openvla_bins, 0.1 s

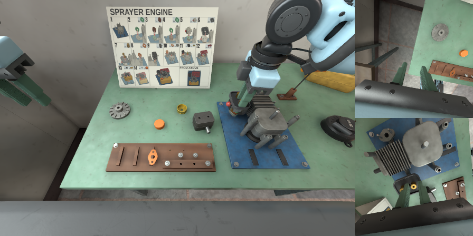R 197 -56 396, 1 58 81, -16 80 -57, 22. L -319 -41 290, 0 58 82, 100 0 0, 36. Base. Head 0 54. Camera 400, 0 -58 -81

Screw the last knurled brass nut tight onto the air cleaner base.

127 127 128 128 109 104 62 128 128 128 128 128 128 83 128 128 128 128 128
